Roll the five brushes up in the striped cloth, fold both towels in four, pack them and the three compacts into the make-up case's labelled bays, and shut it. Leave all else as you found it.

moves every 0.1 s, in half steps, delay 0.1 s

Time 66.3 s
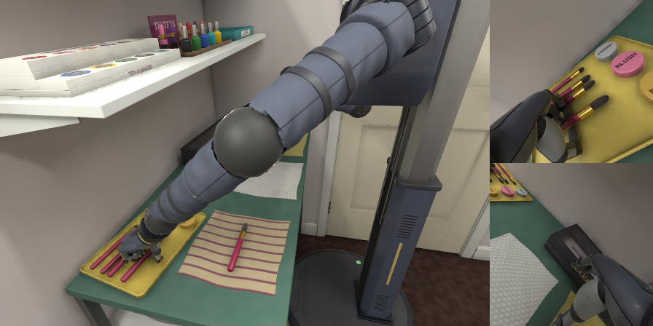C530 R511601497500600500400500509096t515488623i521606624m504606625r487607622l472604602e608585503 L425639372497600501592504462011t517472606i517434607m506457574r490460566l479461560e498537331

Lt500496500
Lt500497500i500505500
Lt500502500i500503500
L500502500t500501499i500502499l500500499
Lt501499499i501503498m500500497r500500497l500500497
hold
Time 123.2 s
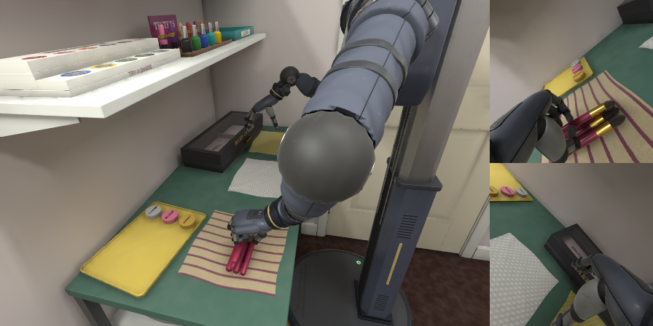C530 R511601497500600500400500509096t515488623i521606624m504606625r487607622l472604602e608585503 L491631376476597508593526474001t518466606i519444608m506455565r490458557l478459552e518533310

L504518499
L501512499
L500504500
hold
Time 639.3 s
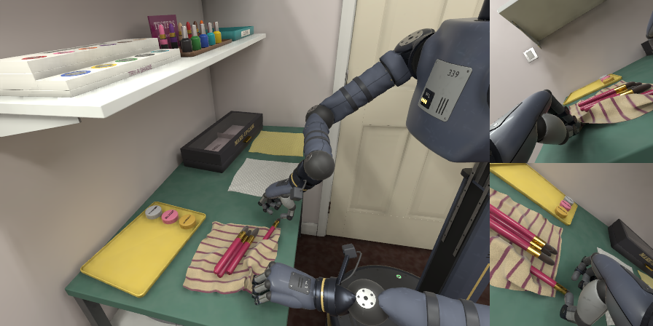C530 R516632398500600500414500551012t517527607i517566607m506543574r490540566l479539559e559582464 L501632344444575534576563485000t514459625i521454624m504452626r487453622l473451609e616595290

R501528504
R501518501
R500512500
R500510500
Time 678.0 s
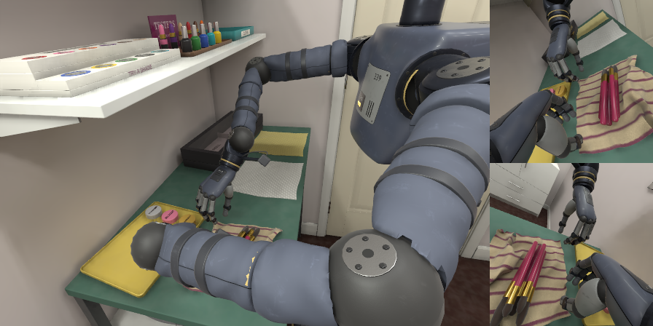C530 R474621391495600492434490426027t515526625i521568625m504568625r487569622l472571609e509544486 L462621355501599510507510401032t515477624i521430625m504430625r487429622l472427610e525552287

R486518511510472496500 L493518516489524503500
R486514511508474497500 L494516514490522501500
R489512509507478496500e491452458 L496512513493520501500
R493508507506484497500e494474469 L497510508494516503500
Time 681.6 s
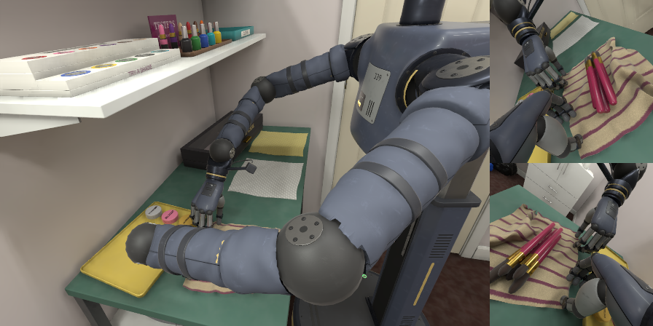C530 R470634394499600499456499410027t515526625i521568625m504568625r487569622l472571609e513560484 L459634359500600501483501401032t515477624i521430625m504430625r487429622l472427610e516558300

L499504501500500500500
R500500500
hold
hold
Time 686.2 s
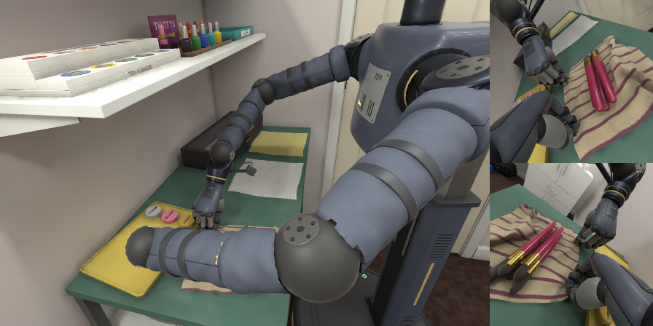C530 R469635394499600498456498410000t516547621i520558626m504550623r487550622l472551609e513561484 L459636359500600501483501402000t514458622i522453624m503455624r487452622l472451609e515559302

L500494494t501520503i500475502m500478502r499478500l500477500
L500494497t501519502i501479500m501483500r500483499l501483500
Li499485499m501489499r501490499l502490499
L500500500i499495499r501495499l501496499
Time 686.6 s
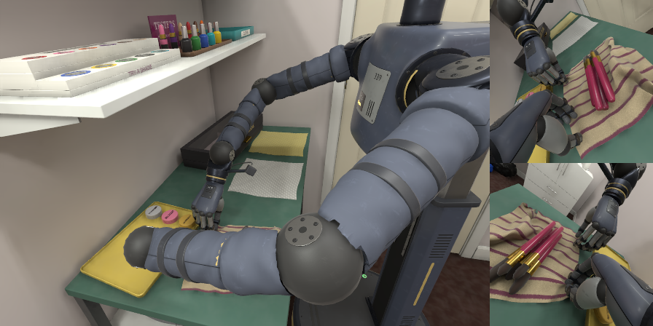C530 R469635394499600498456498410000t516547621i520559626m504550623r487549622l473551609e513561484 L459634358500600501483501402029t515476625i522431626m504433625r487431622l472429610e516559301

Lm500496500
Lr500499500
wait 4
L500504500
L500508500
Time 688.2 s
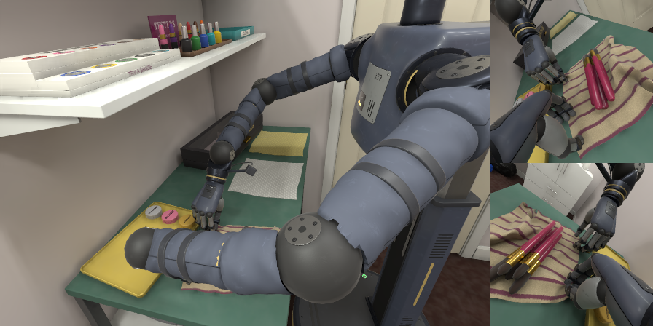C530 R469635394499600498456498410000t516547621i521558626m504550623r487549622l473551609e513561484 L459635358500600501483501401035t516478625i521428625m504428625r488428622l472426609e516559301

L500508500
Rt503518491
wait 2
R500502497 Lt499495500i500505500m500505500r500505500l500506500
R499502496 L500508497
R497500494 Li500505500r500505500
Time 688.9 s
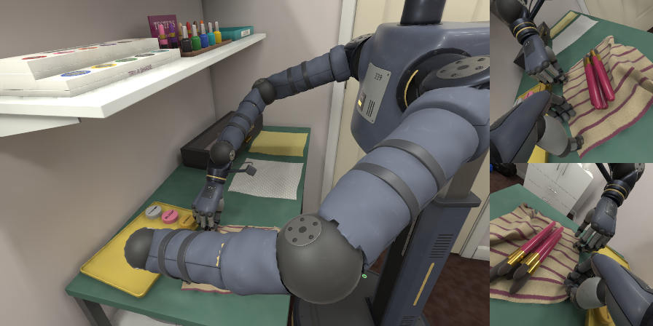C530 R469635394499600498456498410000t515548621i521558626m504550624r487549622l473551609e513561484 L459635358500600501483501401034t516478625i521428625m504429625r488429622l472427609e516559301

R496500493 Lt499494500i500505500m500505500r500505500l500505500
R496500493l500499500 L501508499t499494500i500505500m500505500r500505500l500505500
R496500496 L501510499t499493499i500505500m500505500r500505500l500505500
R496500496 L500510500t499493499i500506500m500505500r500505500l501505500
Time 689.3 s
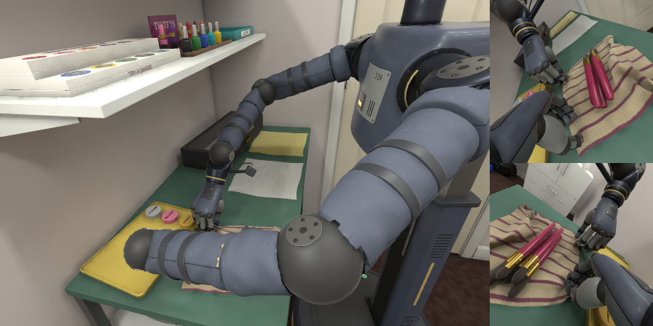C530 R469635392499600498457498410000t515548621i522557626m504550624r487549622l473551609e513561483 L458635357500600501483501401024t516475625i521435626m504436625r488436622l472434609e516559301

R496500496 L500510500t499493499i500505500m500505500r500505500l501505500
R496500496 Li500506500m500505500r500505500l500505500
R496500496 L501510501t499493500i500506500m500505500r500505500l500505500
R496498493 L501510501t499493500i500506500m500505500r500505500l500504500
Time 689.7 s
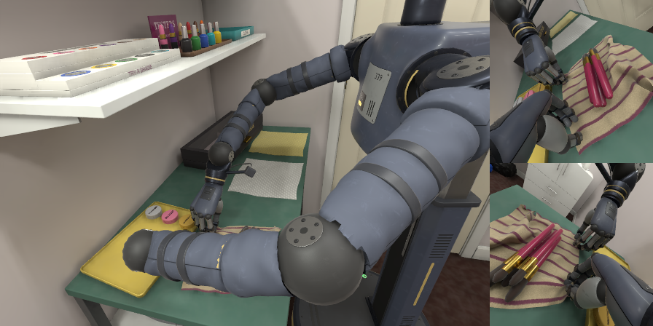C530 R469635392499600498456498410000t515548621i522557626m504550624r487549622l473550609e513561482 L458635357500600501483501401016t516472625i521442626m504442625r488442622l473441609e516559301

L500512500t499492499i500506500m500505500r500505500l500505500
R497500494 Lt499495499i500506499m500505500r500505500l500505500
L501512501i500507499m500505500r500505500l500505500
Lm500505500r500505500l500505500
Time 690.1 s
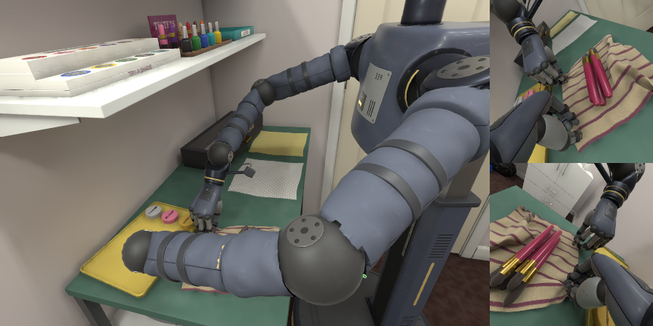C530 R468635390499600498456498410000t515548621i522557626m504550624r487549622l473550609e512561481 L458635356500600501483501401007t516470625i521448626m504448625r488448622l472446609e516559301

R497500500 Lt499489497m500501499r500504500
R497500500 Lt500478494i499508497m501503498
Lt502468488i498511495m501506497
Lt503468487i498512494m501506497
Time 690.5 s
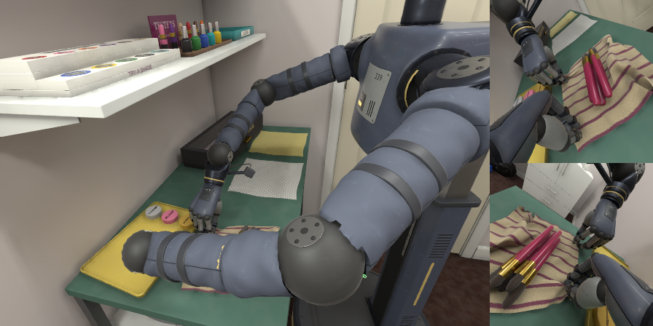C530 R468634390499600498456498410000t515548621i522557626m504550624r487549622l473550609e512561480 L458635356500600501483501401000t516467625i521455624m504452624r487453622l472451609e516559301

Lm500505497
Lm500504498
hold
Lt504474488i497514493
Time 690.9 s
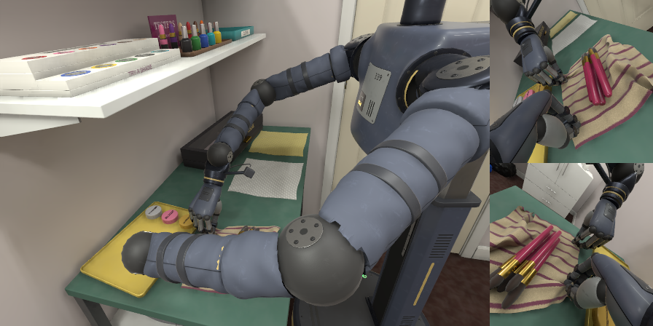C530 R468635390499600498456498410000t515548621i522557626m504550624r487549622l473550609e512561480 L458636356500600501483501401000t515460623i521453624m504455623r487453622l472451609e516559301

hold
L501506504
L501498501499500499500
L501496501
L500496500m500505497
Li498516492
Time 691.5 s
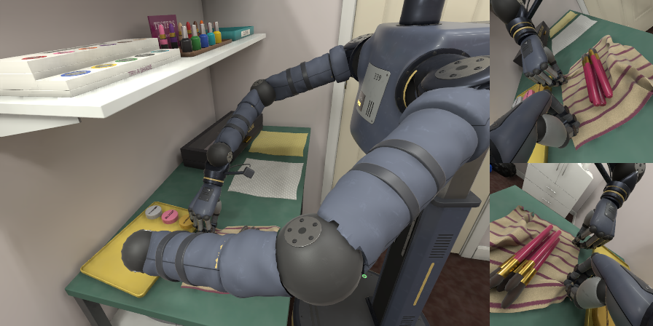C530 R468635390500600498456498410000t515548621i522557626m504550624r487549622l473550609e512561480 L458635356500600500483501401000t514458623i521452625m504454624r487453622l472451609e516559301

hold
hold
R499500496 Lm502504498
R499500493 Lt503485493i498508496m501498499r500496500l499495501
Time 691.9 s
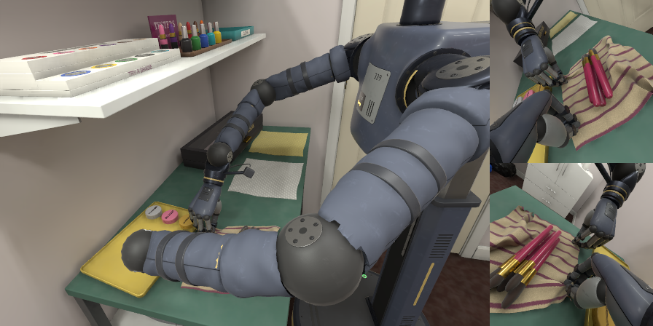C530 R468635390499600498456498410000t515548621i522557626m504550624r487549622l473550609e512561480 L458635356500600501483501401000t514458623i522452625m503455623r487453622l472451609e516559301

R499500487 L503500500t502504500i500492501m500485503r499487501l498486501
R497500486 Lt501519502i499478501m499479503r500477500l499479501
R497500483 L503500500t501521502i501478501m499476503r500481501l501479500
R497500483 L503500500i500483500m501486499r501490499l502487499
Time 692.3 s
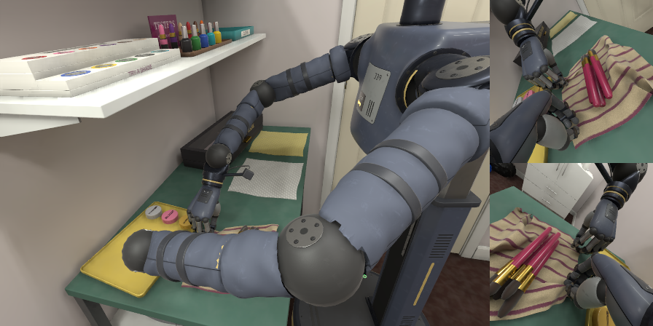C530 R467635388500600498456498410000t515548621i522557626m504550624r487549622l473550609e512561478 L459635356500600501483501401012t515466624i521440626m503439626r487437622l470435610e516559301

R497498486 L503502500m501492498r500494499l502493499
R497498486 L503502500m501497499r500496499
R499498487 L503502500
R499500490
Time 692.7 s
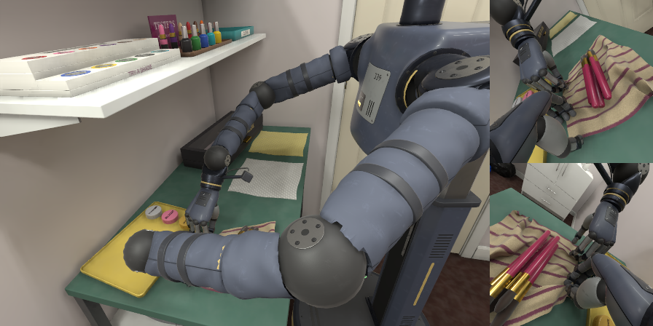C530 R467634384500600498456498410000t515548621i522557626m504550624r487549622l473550609e511562475 L459635356500600501483501401036t515479625i521428625m504427625r487428621l473425609e516559300

hold
Li500499500
hold
Li499499500
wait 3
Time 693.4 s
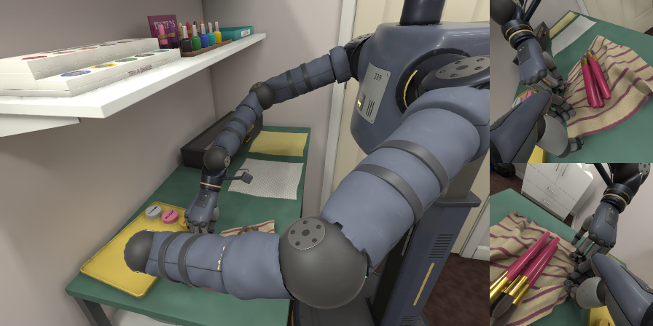C530 R467634383499600498456498410000t515548621i522557626m504550624r487549622l473550609e511562474 L459635356500600501483501401036t515479625i520428625m504427625r487427621l473425609e516559300

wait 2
L501492501499500501500t500502500i500497500m500498500r500498500l500498500
L501484501
R501500504 L503482506m500499500
R501500507 L504488510i501500500
R503500508 L506494514
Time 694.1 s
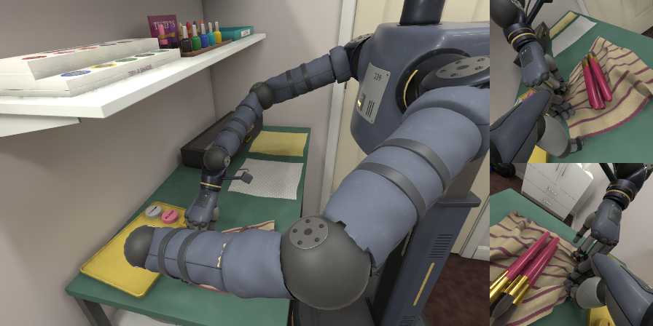C530 R467634384499600498456498410000t515548621i522557626m504550624r487549622l473550609e511562475 L460633357500600500483500401040t515480624i521425625m504426625r487425621l473423609e517557299

R503500508 L507498516
R504500507 L506504514
R503500506 L506508511
L503512506
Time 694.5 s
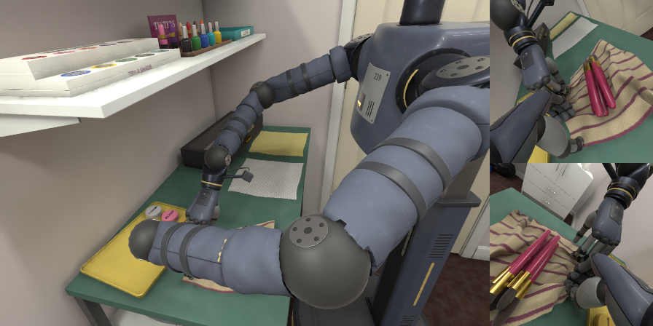C530 R467634385499600498456498410000t515549621i522557626m504550624r487549622l473550609e511562476 L461633360500600500483500401040t515481624i521425625m504426625r487425621l473423609e517557299

L500512503
L500508500
hold
hold
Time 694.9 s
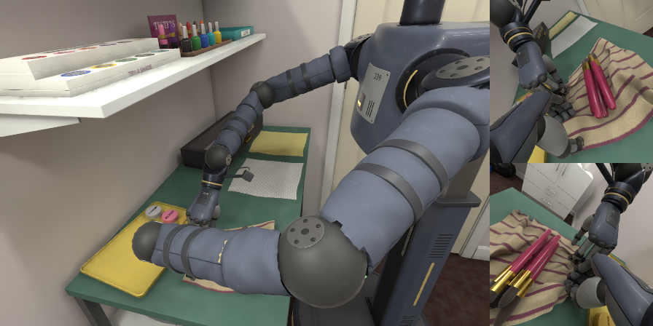C530 R467634386499600498456498410000t515549621i522557626m504550624r487549622l473550609e511562476 L461635360500600500483500401040t515481624i521425625m504426625r487425621l473423609e516558300

hold
L500500500
L500504500
L500506500
L500506500
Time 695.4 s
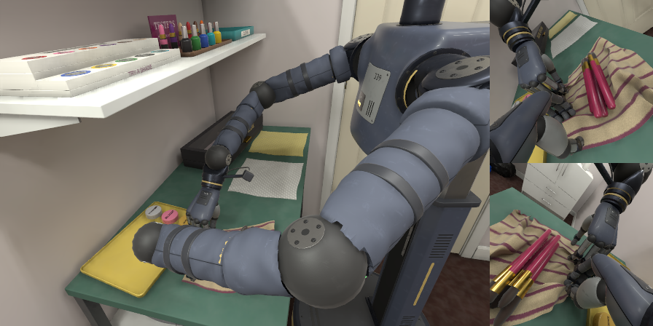C530 R467634386499600498456498410000t515549621i522557626m504550624r487549622l473550609e511562476 L461635360500600500483500401040t515481624i521425625m504426625r487425621l473423609e516559300

L500506500
Li499500500
R500500500 L500506500
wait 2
Lt499500500
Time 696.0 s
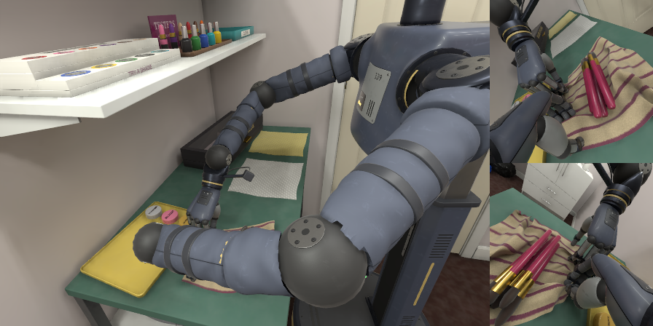C530 R468634386499600498456498410000t515549621i522557626m504550624r487549622l473550609e511562476 L461636360500600500483500401041t515481624i521426625m504425625r487425621l473423609e516559300

Lm500499500
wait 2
R499500499 L500508497t500495500i500505500m500505500r500505500l500504500
R499500496 L499508496
R497500494 L499508493r500505500l500504500
R497502494 L499508490t500494500i500502500m500505500r500505500l500504500
R497502494 L499508490m500505500r500505500l500504500
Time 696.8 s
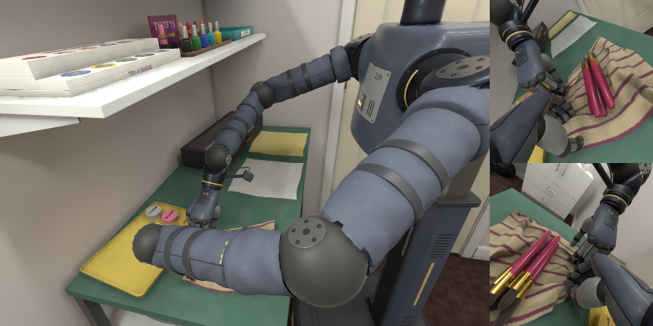C530 R467634385499600498456498410000t515549621i522557626m504550624r487549622l473550609e511562475 L461635360500600500483500401034t515478625i521426626m504431625r487431621l472428609e517559300

R500500494 L499508490t500495499r500505500l500505500
R499500496 L500510492t499494499m500505500r500505500l500505500
R499500496 L499510490t499495500m500505500r500505500l500505500
R497500494 L500510489i500503499m500505500r500505500l500506500
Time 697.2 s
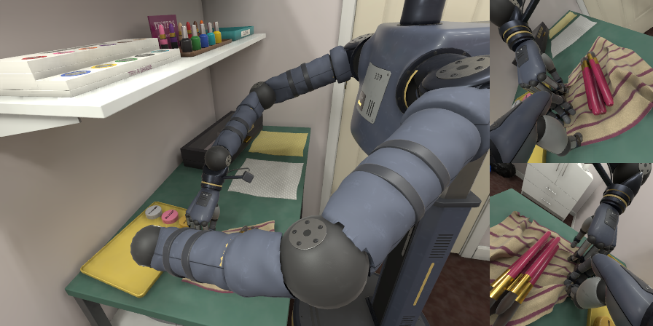C530 R467634384499600498456498410000t515549621i522557626m504550624r487549622l473550609e511562475 L461635359500600501483501401028t515473624i521424626m504435625r487437621l472433609e517559300

R497502494 L499510487t500497500m500506499r500505500l500506500
R497502494 L499510487t500496500m500501500r500505500l500506500
R499500493 L499510487t500496500r500505500l500506500
R499500493 L500510486t500496500i500499500r500505500l500506500
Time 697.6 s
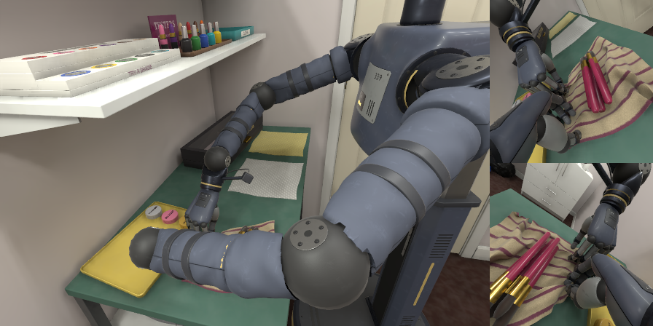C530 R467634383499600498456498410000t515549621i522557626m504550624r487549622l473550609e511562473 L460635358499600501483501402022t515468624i521427625m504435626r487444622l472441610e517559299

L500510486t500496500r500505500l500506500
R497502497 Lt500496500m500502499r500505500l501506500
L500512492t500496500r500505500l501506500
Lt500496500m500503499r500505500
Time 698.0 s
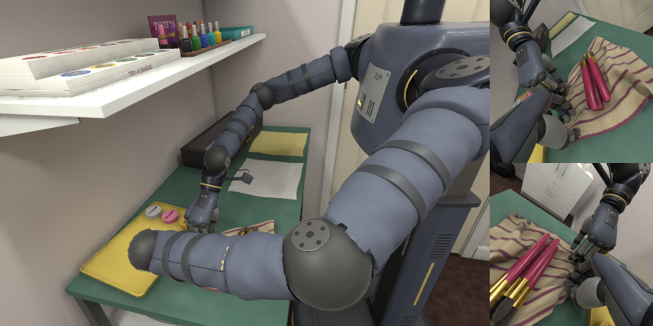C530 R467634382499600498456498410000t515549621i522557626m504550624r487549622l473550609e511562473 L460635357499600501483501401020t515464624i521426625m504432626r487449622l472448610e517559299

Lt500496500m500501499
Lt500495500
Lt499495500
Lt499495500
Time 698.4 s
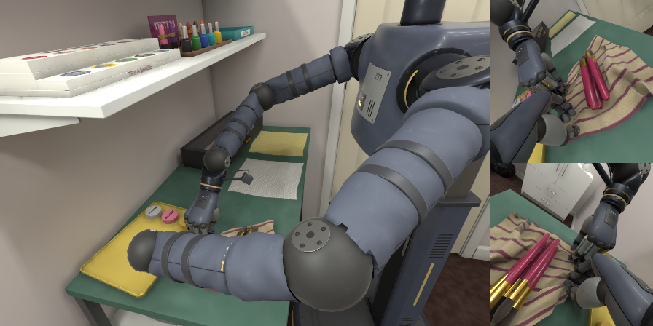C530 R467634382499600498456498410000t515549621i522557626m504550624r487549622l473550609e511562473 L460635356499600500483500401016t516460625i521426625m504432625r487453622l473451610e517559299

Lt499495500m500500501
Lt500495499
Lt500494498i500503500m500502500r500483500l498490500
Lt501483492i499509498m500505498r500482500l500482500
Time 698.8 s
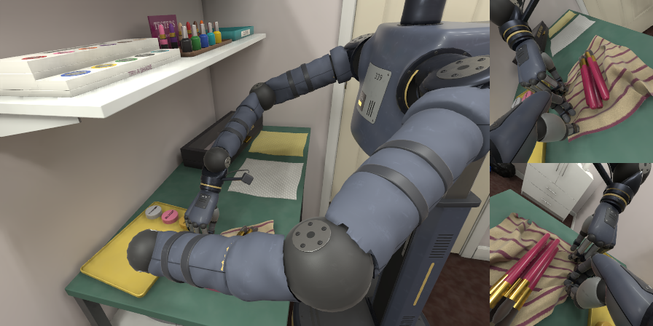C530 R467634382499600498456498410000t515549621i522557626m504550624r487549622l473550609e511562473 L460635356499600500483500401013t515458625i521427625m504432626r487451622l473450610e517559299

R497502500 Lt503473486i499514497m500508497
Lt503476487i499513497
Lt502486492i500509498
Lt501491495
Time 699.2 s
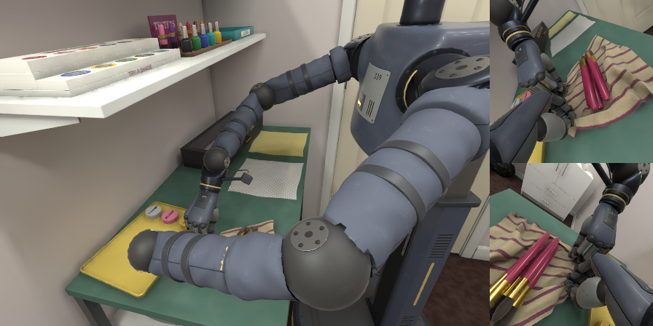C530 R467634382499600498456498410000t515549621i522557626m504550624r487549622l473550609e511562473 L460636357500600501483500401000t517440617i520433624m504438623r487435622l473433610e517559299

hold
hold
R501496504 L501504496
R503492508501500501500 L503498494499502501500
R506488511503500503500e496482513 L504492493499500504500
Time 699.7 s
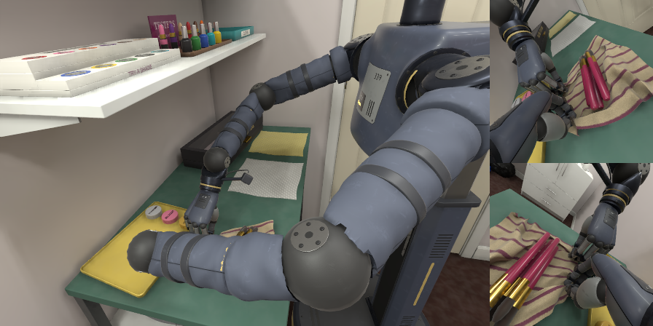C530 R467634383499600498456498410000t515549621i522557626m504550624r487549622l473550609e511562474 L460636356500600501483500401000t516439617i521433624m504439623r487435622l473433610e517559299

R509484511504500504500 L504484493500500506500m500502500
R511482511506500506500 L504482493500500506500l500501500
R513484510506500506500 L504484496501500507500t502492496r500501500
R513482507504500507500 L504486496503500508500i499509498
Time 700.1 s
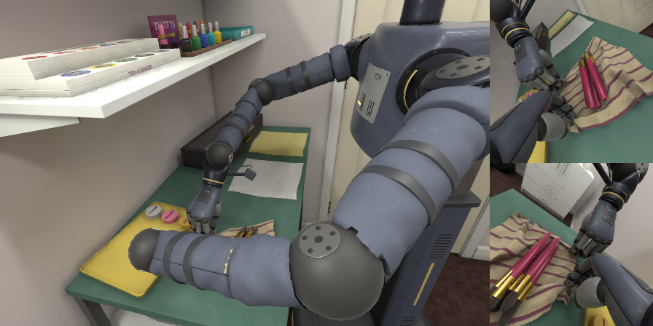C530 R468631385496600501456500410000t515549621i522557626m504550624r487549622l473550609e510559476 L461633355496600500483500401000t516438617i521433624m504440623r487435622l473433610e519557296

R514482506506500508500 L506488494501500510500t502491496
R518484504507500510500 L508488494503500511500
R520484503506500511500 L511488494501500513500t502491495i500510497m501502499r500501500
R518484501504500510500 L510492493501500513500t502491495l500501500
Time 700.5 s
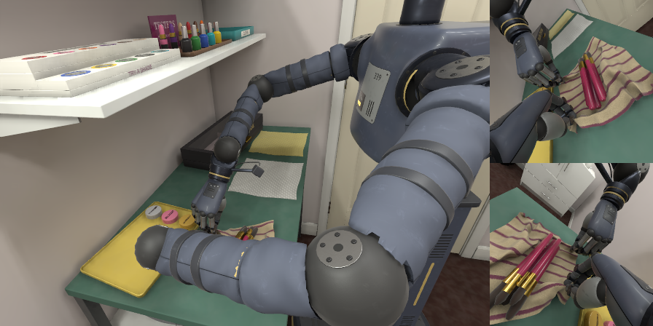C530 R472627386489599506456501410000t515549621i522557626m504550624r487549622l473550609e510557479 L462630353488599502483500401000t516438618i521433625m504440623r487436622l473434610e524555290

R516486499504500510500 L507494496503500511500
R513490499503500508500r500499500 L506496497503500508500t502491495
R510494499503500506500 L504498499501500507500
R503496500501500504500
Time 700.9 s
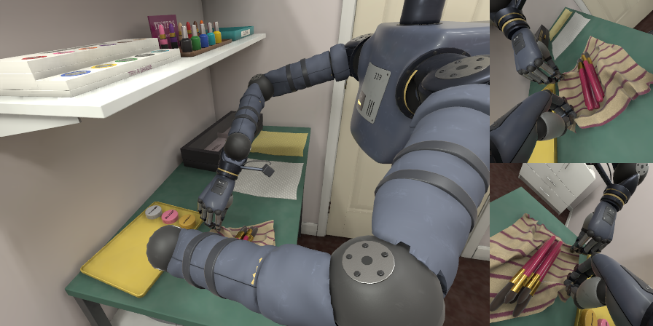C530 R474624386482598508456500410000t515549621i522557626m504550624r487548622l473550609e511557480 L463629352480598503483500401000t516437618i522433625m504440623r487437622l473435610e527554287

R501498499
hold
Ri498483493
Rt503514493m500495498
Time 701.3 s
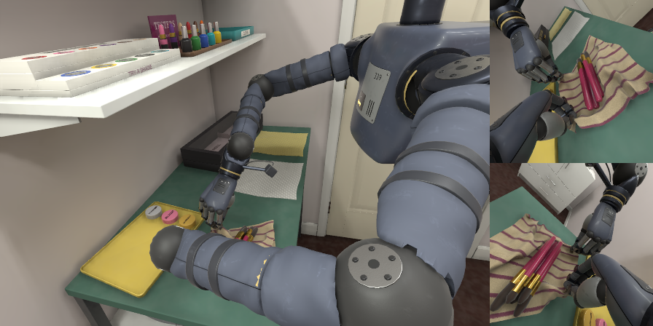C530 R475624386481598509456499410000t515551620i521553625m504550623r487548622l473550609e511557480 L463629353479598504483500401000t516437618i522433625m504440623r487437622l473435610e527554286

hold
Rm501495498
Rt504515493r500503500l500503500
Ri499484493
R499500501t504514493i500485494m500496498r500503500l500503500
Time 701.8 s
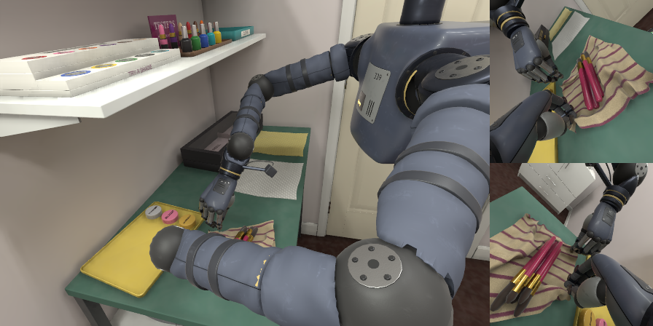C530 R475624386481598509456500410000t514551620i520554626m504550624r487548622l473550609e511557480 L463629353479598504483500401000t516437618i522433625m504440623r487437622l473435610e527554286

R494502503499500496500t502501498i501495497m500504500r500508500l499507501
R490504504497500492500t501481502i501510500m500511501r500513500l500512501
R486506506496500490500t500469504i501517501m500523503r500517500l500516500
R483508506494500489500t499469504i501514501m499520502r500511499l500515500
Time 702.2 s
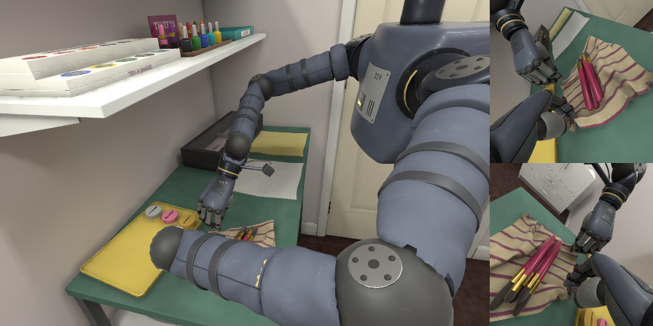C530 R474625387484598508456500410000t515550619i522556625m504552623r487557622l472558610e511557480 L463629353479598504483500401000t516437618i522433625m504440623r487437622l473435610e527554286

R486510506494500486500t499482502i500511500m500513500r500509500
R487512504494500486500m500504499r500506500l500507500
R490516504493500487500
R490518504494500489500i499501500
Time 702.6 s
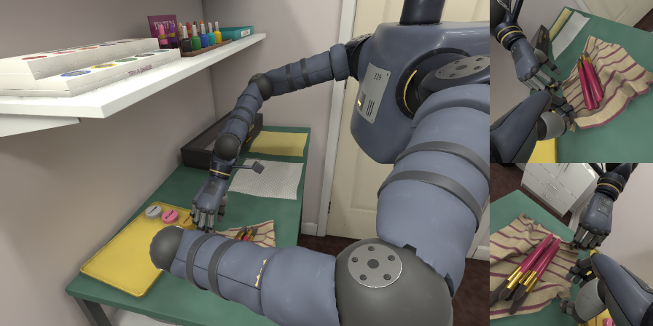C530 R471627388495600503456500410037t514520624i522573626m504573625r487571622l472574610e511557480 L463629353479598504483500401000t516437618i522433625m504440623r487437622l473435610e527554286

R493518504496500493500t500501500r500501500
R497518500497500494500t501501501i499499500
R500520500
R500518500
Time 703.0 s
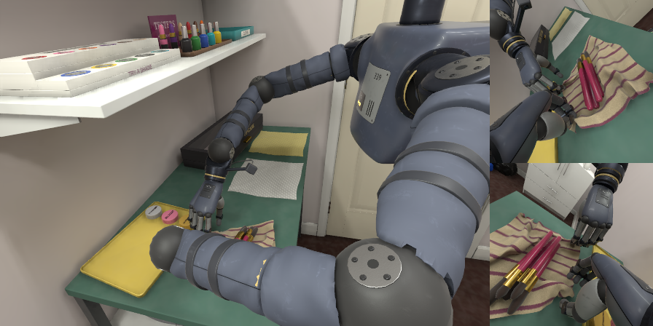C530 R470631388500600500457500410037t514521624i521573626m504573625r487573622l472575610e511559479 L463629353479598504483500401000t516437618i522433625m504440623r487437622l473435610e527554286

R500516500
R500514500
R500510500
R500506500e499498499
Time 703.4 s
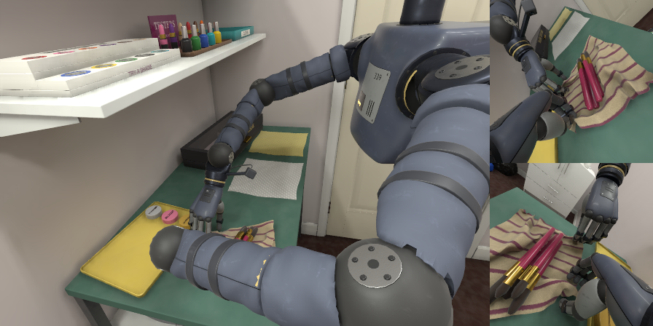C530 R470635388500600500456500410037t515521625i521572626m504573625r487573622l472575610e511561478 L463629353479598504483500401000t516437618i522433625m504440623r487437622l473435610e527554286

Re499496499
R500500500
hold
hold
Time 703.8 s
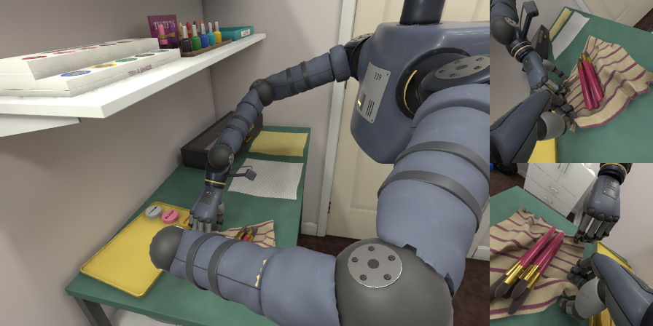C530 R470635388500600500456500410036t515521625i521572626m504573625r487573622l472575610e511560478 L463629353479598504483500401000t516437618i522433625m504440623r487437622l473435610e527554286

hold
Rt500502500i500497500m500498500r500498500
Rt500506500i500494500m500495500r500495500l500496500
R500500500i500494500r500495500
Rt500505500i500493500m500495500r500495500
Rt500505500i500493500m500495500r500495500l500495500
